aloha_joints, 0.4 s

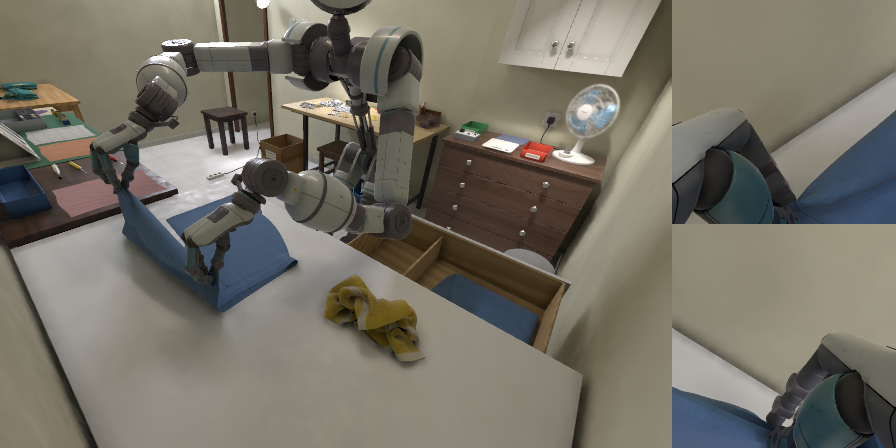R joints 112 51 -96 109 -145 61 -104, 820 -188 337, 23 0 -97, 97 0 23, 0, tips 23 45 154, 33 64 155, 5 59 153. L joints 50 21 -13 108 12 -76 19, 809 228 260, 24 1 -97, -97 0 -24, 1, tips 20 -41 154, 26 -62 154, 6 -62 154. Torso joints 450. Base. Camera 1015 754 736, -65 -52 -55, -65 76 5
[0.870, 0.368, -0.235, 1.880, 0.202, -1.327, 0.326, 0.01, 0.020, -0.041, 0.154, 0.026, -0.062, 0.154, 0.006, -0.062, 0.154, 1.951, 0.892, -1.684, 1.899, -2.529, 1.056, -1.819, 0.00, 0.023, 0.045, 0.154, 0.033, 0.064, 0.155, 0.005, 0.059, 0.153, 0.450, 0.000, 0.000, 0.000]

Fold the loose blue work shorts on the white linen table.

[0.870, 0.370, -0.234, 1.882, 0.203, -1.330, 0.325, 0.00, 0.024, -0.070, 0.144, 0.029, -0.043, 0.147, 0.006, -0.056, 0.150, 1.951, 0.893, -1.684, 1.901, -2.528, 1.056, -1.820, 0.00, 0.024, 0.072, 0.143, 0.029, 0.045, 0.146, 0.006, 0.054, 0.150, 0.450, 0.000, 0.000, 0.000]
